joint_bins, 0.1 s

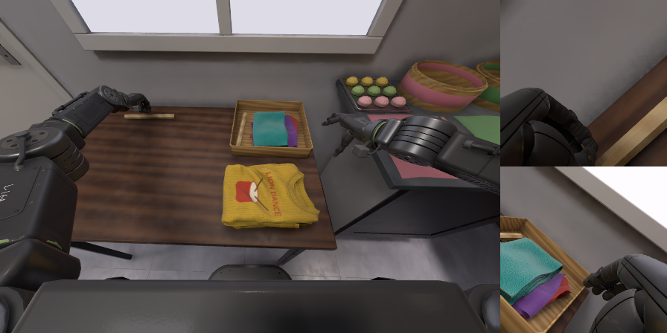R joints 74 83 -75 137 46 -47 61, 474 -231 907, 31 20 -93, 92 17 34, 81, tips 12 -10 103, 18 88 105, 3 89 106, -11 90 102, -24 88 86. L joints 80 40 -93 31 115 -28 -26, 741 442 803, 27 -1 -96, -96 5 -27, 0, tips 13 -39 100, 17 -45 104, 3 -44 103, -10 -43 100, -23 -47 92. Torso joints 585. Base. Head 0 54. Camera 127 1 1246, 59 0 -81, 0 -100 0

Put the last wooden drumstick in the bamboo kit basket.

128 128 128 128 128 128 128 255 128 128 128 128 128 128 128 128 128 128 128 128 128 128 128 131 132 126 136 125 126 132 0 126 141 133 128 120 131 128 124 130 128 128 128 128 128 128 128 128 128 128 128 128
